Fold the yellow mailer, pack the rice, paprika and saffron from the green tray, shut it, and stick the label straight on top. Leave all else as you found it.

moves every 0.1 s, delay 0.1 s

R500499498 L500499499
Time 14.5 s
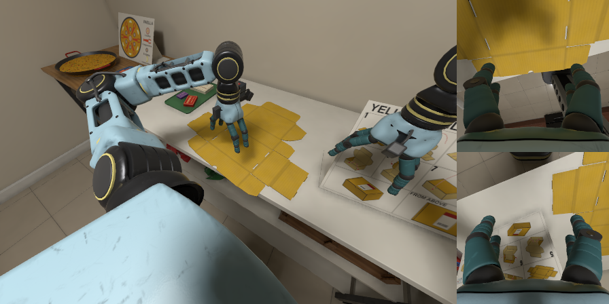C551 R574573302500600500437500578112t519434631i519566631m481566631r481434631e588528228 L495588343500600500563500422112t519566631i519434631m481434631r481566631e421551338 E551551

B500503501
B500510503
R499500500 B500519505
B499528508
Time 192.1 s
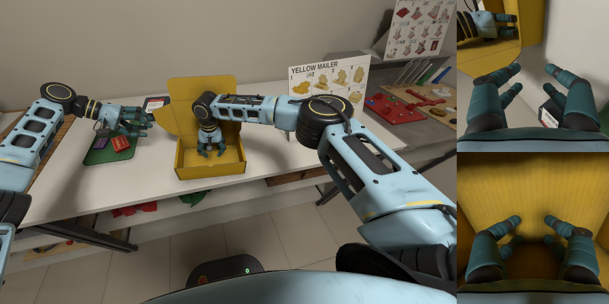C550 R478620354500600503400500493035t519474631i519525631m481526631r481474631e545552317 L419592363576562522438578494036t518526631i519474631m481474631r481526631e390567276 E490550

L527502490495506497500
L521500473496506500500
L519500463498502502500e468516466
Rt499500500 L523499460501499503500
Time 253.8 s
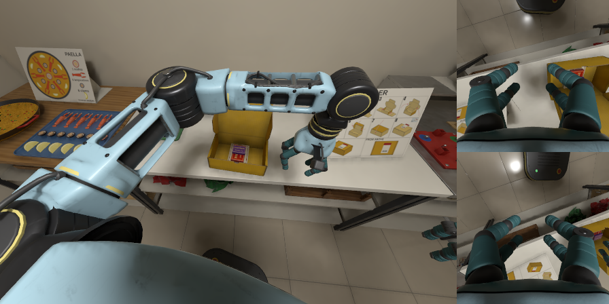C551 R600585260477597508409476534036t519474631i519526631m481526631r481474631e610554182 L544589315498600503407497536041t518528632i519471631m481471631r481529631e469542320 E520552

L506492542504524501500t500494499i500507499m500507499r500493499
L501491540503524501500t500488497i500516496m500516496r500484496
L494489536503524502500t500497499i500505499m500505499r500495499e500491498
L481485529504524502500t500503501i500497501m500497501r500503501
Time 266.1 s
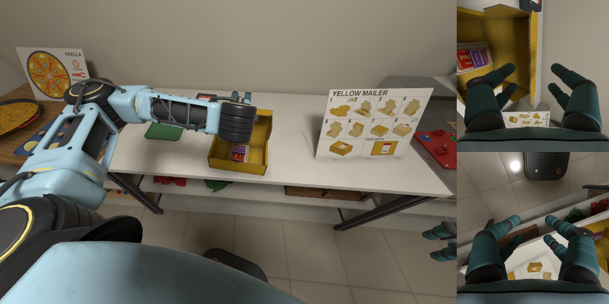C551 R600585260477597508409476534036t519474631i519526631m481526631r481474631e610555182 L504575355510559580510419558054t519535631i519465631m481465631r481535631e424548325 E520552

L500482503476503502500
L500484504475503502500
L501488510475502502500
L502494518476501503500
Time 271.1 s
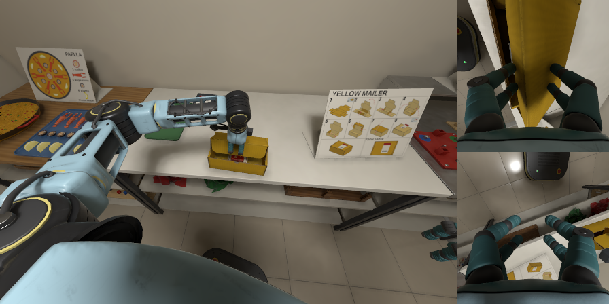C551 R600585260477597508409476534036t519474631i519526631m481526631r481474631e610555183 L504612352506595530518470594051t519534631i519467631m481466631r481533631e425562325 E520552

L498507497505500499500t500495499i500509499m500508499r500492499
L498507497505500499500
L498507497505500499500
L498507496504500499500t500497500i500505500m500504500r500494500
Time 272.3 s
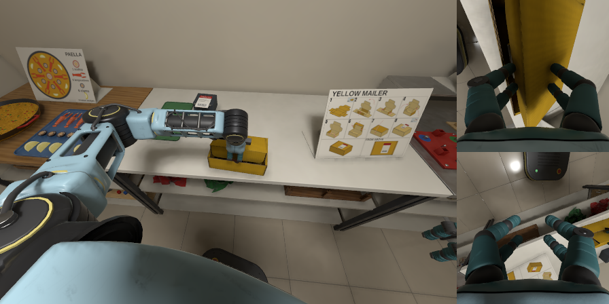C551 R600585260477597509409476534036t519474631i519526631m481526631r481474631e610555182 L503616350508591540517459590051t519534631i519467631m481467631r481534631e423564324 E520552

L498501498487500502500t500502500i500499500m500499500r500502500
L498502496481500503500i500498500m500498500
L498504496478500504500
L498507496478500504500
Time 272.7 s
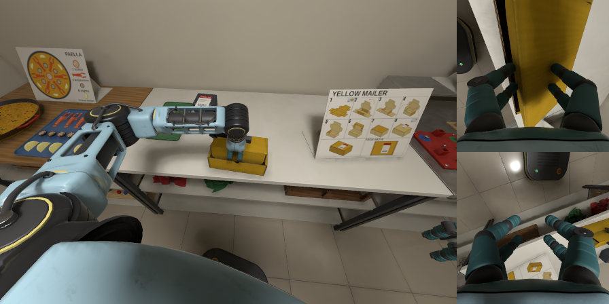C551 R600585260477597509409476534036t519474631i519526631m481526631r481474631e610555183 L503616349506595530518469594054t519535631i519465631m481466631r481535631e424563324 E520552

L499509496479500503500
L499511496484500502500t500499501
L498511497489500502500
L498511498
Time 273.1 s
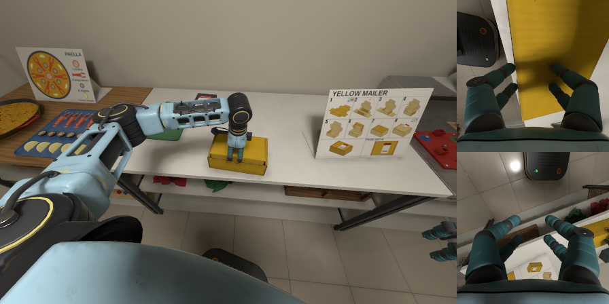C552 R600585260477597508409476534036t519474631i519526631m481526631r481474631e610555182 L503620347501600505518495598055t519537631i519465631m481466631r481536631e428565325 E520552

L499509498
L499507499
L499504499t500497500
L499497499
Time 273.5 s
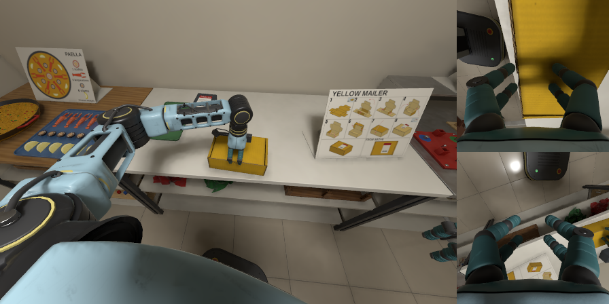C551 R600585260477597509409476534036t519474631i519526631m481526631r481474631e610555182 L503622347500600502518498598055t519537632i519465631m481466631r481535631e429566325 E520552

L499489499
L498478497502500499500
L497469494506500498500t500500499m500499500
L497463490510500498500i500499500
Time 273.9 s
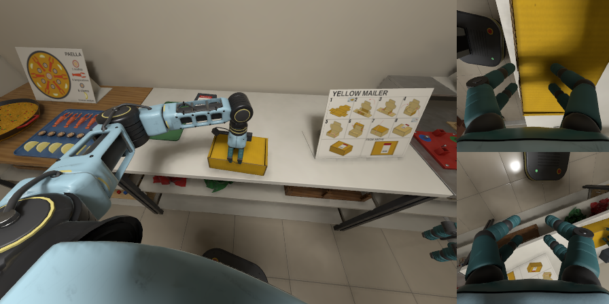C552 R600585260477597508409476534036t519474631i519526631m481526631r481474631e610555182 L503618346501600504518496598052t519534632i519465631m481466631r481535631e427564325 E520552

L497461488512500498500
L497470489510500498500t500501500
L498482494
hold
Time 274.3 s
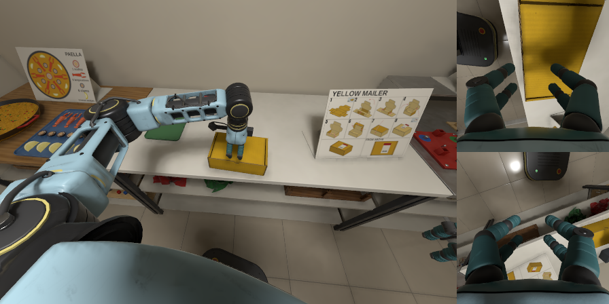C551 R600585260477597509409476534036t519474631i519526631m481526631r481474631e610555182 L502607343503599515518484597053t519535631i519465631m481465631r481535631e425560325 E520552

hold
hold
hold
L488499518505500499500t500492500i500508501m500508501r500492501
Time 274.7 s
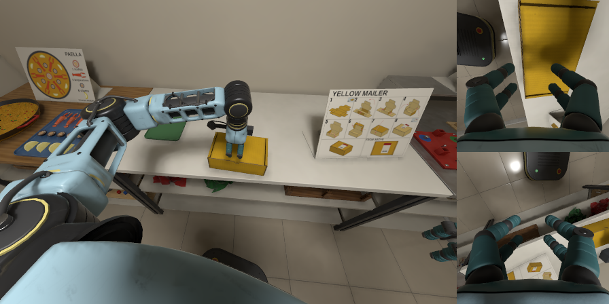C551 R600585260477597508409476534036t519474631i519526631m481526631r481474631e610555182 L502606343504598517518483597054t519535631i519465631m481465631r481535631e424560325 E520552

L477499538509499499500t500488500i500512501m500512501r500488501
L468499554512499498500t500488500i500512500m500512500r500488500
L465499558513499498500t500488500i500513500m500512500r500488500
L465499559514500498500t500496499i500506498m500506498r500494498e474494491
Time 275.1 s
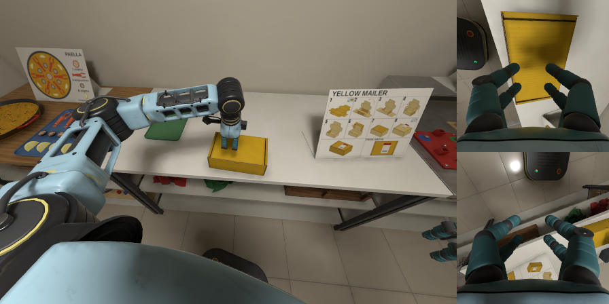C551 R600585260477597509409476534036t519474631i519526631m481526631r481474631e610555182 L497605353504597524517475595035t519525631i519474632m481474631r481526631e419559324 E520552

L465498559514500498500t500489496i500517494m500517494r500483494
L466498559514499498500t500497499i500504499m500504499r500496499
L465498559514499497500t500490497i500514495m500514495r500486495
L465499559515499497500t500502502i500496503m500496503r500504503
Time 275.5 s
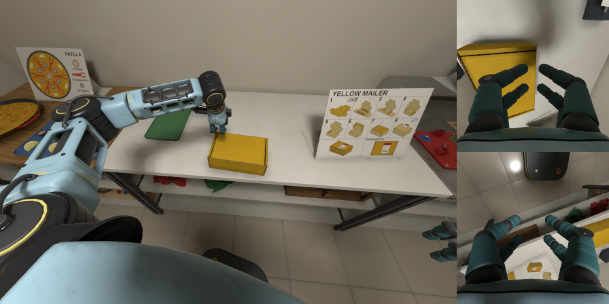C551 R600585260477597509409476534036t519474631i519526631m481526631r481474631e610555182 L486605374507592538516461591012t519515629i519487628m481487628r481513628e412558321 E520552

L465499559515499498500t500496500i500507499m500506499r500494499
L465499559515500498500t500505502i500493503m500493503r500507503
L465498559515500498500m500495502r500505502
L465498559515499498500
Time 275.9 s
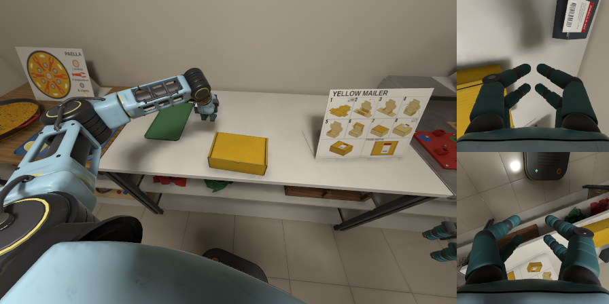C551 R600585260477597509409476534036t519474631i519526631m481526631r481474631e610555182 L475604395509585552514447583007t519513630i519490629m481489629r481511629e409558319 E520552

L467499556514499498500
L477499539510499498500
L487499520
hold
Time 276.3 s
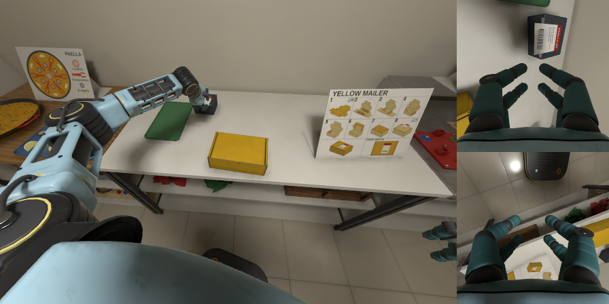C552 R600585260477597509409476534036t519474631i519526631m481526631r481474631e610555182 L464604413511576564512435575017t519517631i519484631m481483631r481517631e409560319 E520552

L498499501502500500500
hold
hold
hold
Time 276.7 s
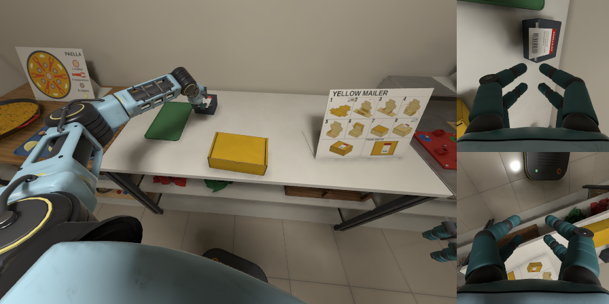C551 R600585260477597509409476534036t519474631i519526631m481526631r481474631e610555182 L463604415511574566512433573017t519517631i519483631m481483631r481517631e409560319 E520552

L494511502508500499500
L489522506516500498500
L485531508522500496500
L484533508523500496500
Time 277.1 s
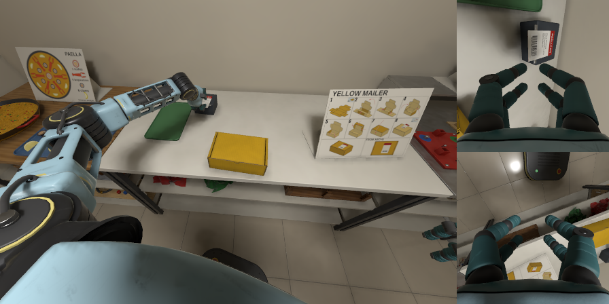C552 R600585260477597508409476534036t519474631i519526631m481526631r481474631e610555182 L461607417511569572511428568018t519517631i519483631m481483631r481517631e407562318 E520552

L484534508524501496500
L486533508524501496500
L491529511523501496500
L496524515521501496500
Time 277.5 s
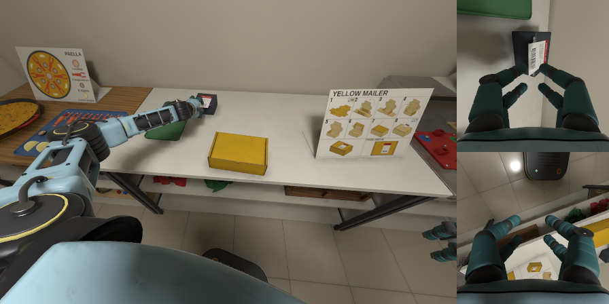C551 R600585260477597508409476534036t519474631i519526631m481526631r481474631e610555182 L456617421514547587507412546018t519517631i519483631m481483631r481517631e405570314 E520552

L500519518519500497500
L501517519516500498500
L502512517511500498500
L502508516
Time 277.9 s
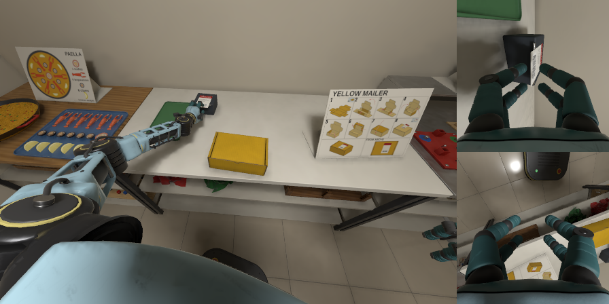C552 R600585260477597508409476534036t519474631i519526631m481526631r481474631e610555182 L456624427516525595504403525018t519517631i519483631m481483631r481517631e412583312 E520552

L502503515
L502500514501499500500
L501500510
hold
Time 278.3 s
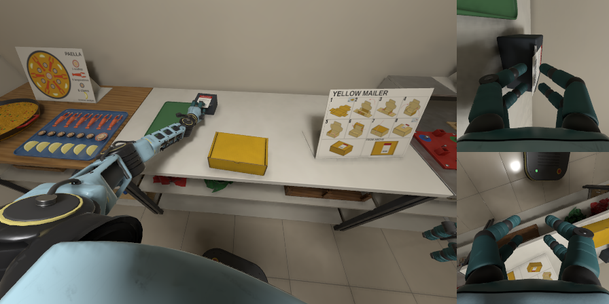C552 R600585260477597508409476534036t519474631i519526631m481526631r481474631e610555182 L457626433516521596503402520018t519517631i519483631m481483631r481517631e422587314 E520552

L499499501
Lt500496500i500504500m500504500r500495500
hold
Lm500504500
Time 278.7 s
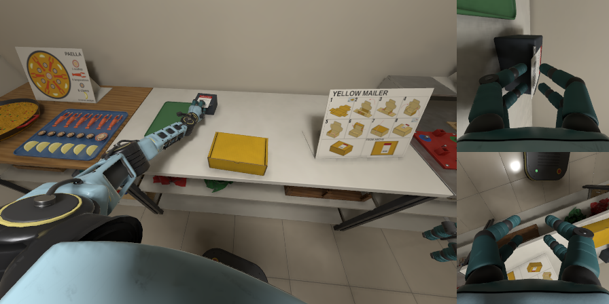C552 R600585260477597508409476534036t519474631i519526631m481526631r481474631e610555182 L457626434516521597503402520017t519517631i519484631m481483631r481516631e423587314 E520552

Lt500496500i500504500m500504500r500495500
Lt500496500i500504500m500504500r500495500
Lt500496500i500504500m500504500r500495500
Lt500496500i500504500m500504500r500495500
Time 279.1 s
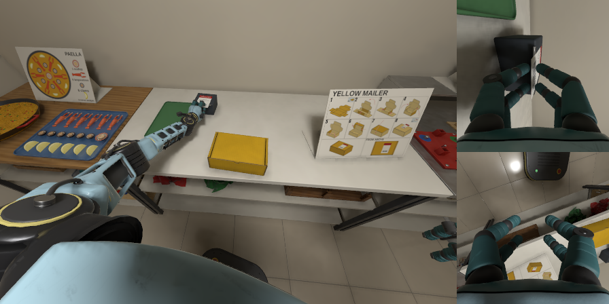C552 R600585260477597508409476534036t519474631i519526631m481526631r481474631e610555182 L457626434516521597503402520005t519511631i519489631m481489631r481510631e423587314 E520552

Lt500496500i500504500m500504500r500495500
Lt500496500i500504500m500504500
Lt500496500i500504500m500504500r500500499
Lt500496498i500507497m500507497r500492496
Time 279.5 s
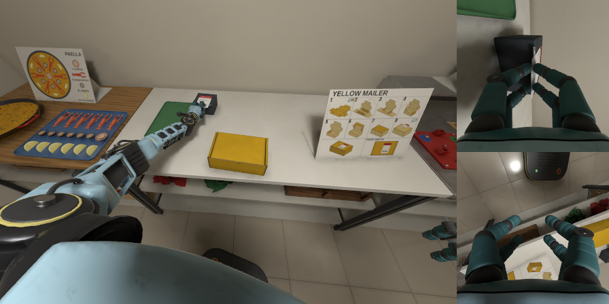C551 R600585260477597508409476534036t519474631i519526631m481526631r481474631e610555182 L457626434516521597503402520000t519507631i519492631m481492631r481507632e423587314 E520552

Lt500489493i500519489m500519489r500479488
Lt500481488i500529480m500529480r500468479
Lt500480487i500530478m500530478r500468477
Lt500481489i500529480
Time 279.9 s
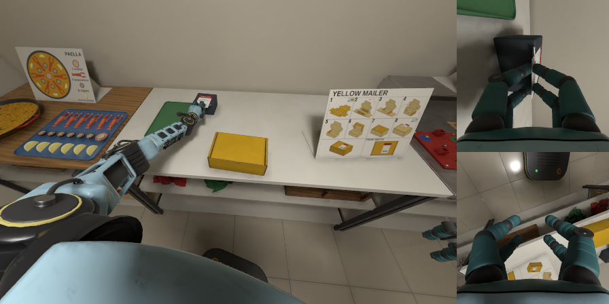C552 R600585260477597508409476534036t519474631i519526631m481526631r481474631e610555182 L457626434516520597503402520000t519505630i519494630m481494630r481505631e423587314 E520552

Lm500529479r500469478
hold
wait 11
L499494498
L499487498
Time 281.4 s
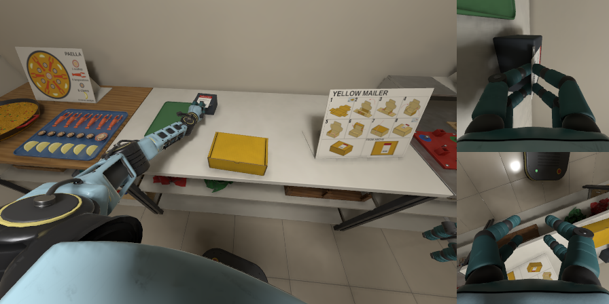C552 R600585260477597508409476534036t519474631i519526631m481526631r481474631e610555182 L457626435516520597503402520000t519505629i519495630m481494630r481505630e423587314 E520552

L499480497
L499475496499500500500
L499469494498500500500
L499465493496500501500
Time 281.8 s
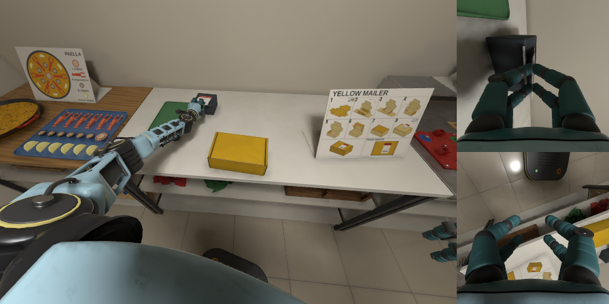C552 R600585260477597508409476534036t519474631i519526631m481526631r481474631e610555182 L457621434516521597503402520000t519505629i519495630m481495630r481505630e419584314 E520552

R500500499 L499461494491500502500
L498460495486500502500
L498459496481500503500
L498462496480501503500
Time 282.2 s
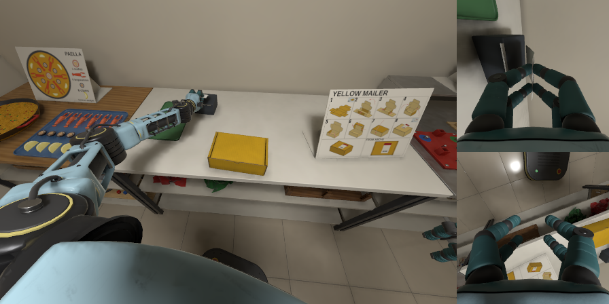C552 R600585260477597508409476534036t519474631i519526631m481526631r481474631e610555182 L457608432515529595504404528000t519505629i519495630m481495630r481505630e411573316 E520552

L499472496484501502500
hold
hold
hold
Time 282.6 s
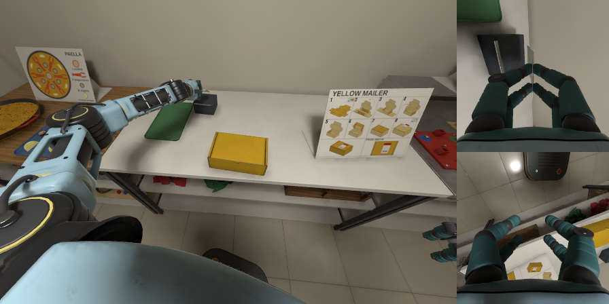C551 R600585260477597508409476534036t519474631i519526631m481526631r481474631e610555182 L456599431514546587507411546000t519505629i519495630m481495630r481505630e409560319 E520552

hold
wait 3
L500498499
Lt500483490i500529479
hold
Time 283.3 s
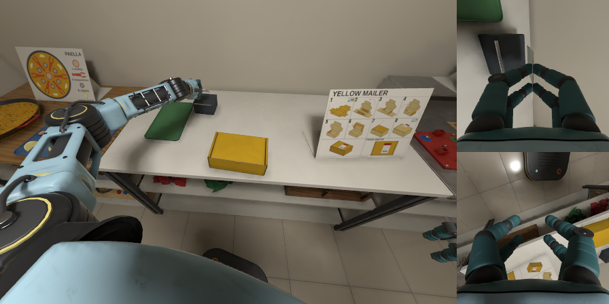C552 R600585260477597508409476534036t519474631i519526631m481526631r481474631e610555182 L456599431514547587507412546000t519505629i519495630m481495630r481505630e409560319 E520552

hold
B500500501
B501500509
B502499524
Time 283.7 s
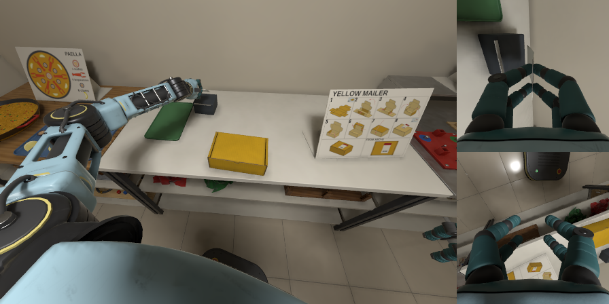C552 R600585260477597508409476534036t519474631i519526631m481526631r481474631e610555182 L456598431514547587507412546000t519505629i519495630m481495630r481505630e409560319 E520552

B502498541
B503498555
B504498563
B504498566
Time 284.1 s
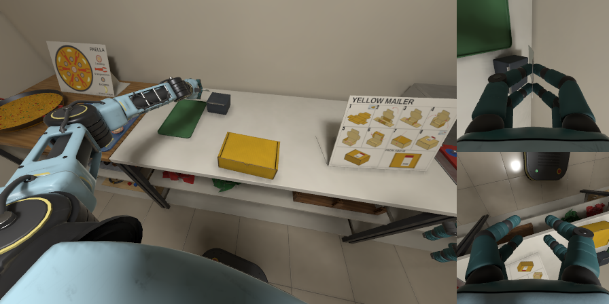C551 R600585260477597509409476534036t519474631i519526631m481526631r481474631e610555182 L456598431514547587507412546000t519505629i519495630m481495630r481505630e408560319 E520552

B504498564
B504498557
B503498545
B502499530
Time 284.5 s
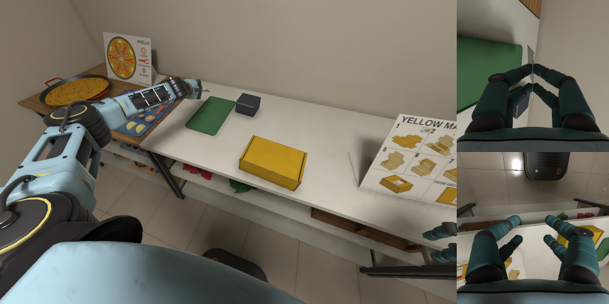C552 R600585260477597508409476534036t519474631i519526631m481526631r481474631e611555183 L456598431515547587507412546000t519505629i519495630m481495630r481505630e407560317 E520552

B501499513
hold
hold
hold
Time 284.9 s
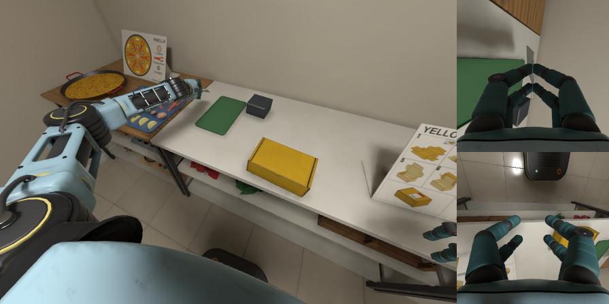C552 R600585260477597508409476534036t519474631i519526631m481526631r481474631e610555182 L456598431515547587507412546000t519505629i519495630m481495630r481505630e409560318 E520552

hold
hold
R495503513501492499500t500505500i500496500m500494500r500505500 L514499483500502500500
R491507526501485497500 L529498467500503500500
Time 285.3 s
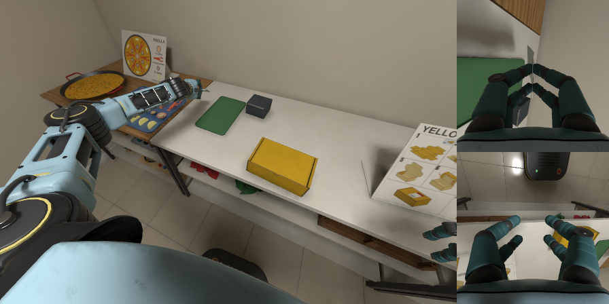C552 R600585260477597508409476534036t519474631i519526631m481526631r481474631e611554183 L457598431514547587507412546000t519505629i519495630m481495630r481505630e408560318 E520552

R488510536501479496500t500505500i500496500 L541498455499505500500
R488511539502477496500t500505500i500496500m500494500r500504500 L544499452499505501500
R487511539502477496500t500505500i500496500m500494500r500504500 L545499450499506501500
R487511539503477496500t500505500i500496500m500494500r500504500 L544499450499506500500
